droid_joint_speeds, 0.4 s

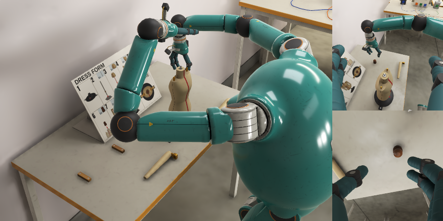R joints 88 55 -67 61 -92 91 -139, 596 -315 875, -8 -2 -100, 95 -29 -7, 61, tips 0 -40 145, 12 39 146, -12 39 146. L joints 86 57 -21 115 -76 63 -88, 431 0 1256, 19 -90 -39, -98 -21 0, 126, tips 0 75 145, 12 -74 147, -12 -74 147. Torso joints 449. Base. Camera -303 1136 1915, 45 -66 -60, -83 -56 0

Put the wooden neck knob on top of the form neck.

[-0.22, -0.17, -0.04, -0.32, -0.10, -0.40, -0.68, 0.51, 0.000, 0.000, 0.000, 0.000, 0.000, 0.000, 0.000, 0.000, 0.000, 0.00, 0.00, 0.00, 0.00, 0.00, 0.00, 0.00, 0.00, 0.000, 0.000, 0.000, 0.000, 0.000, 0.000, 0.000, 0.000, 0.000, 0.000, 0.000, 0.000, 0.000]
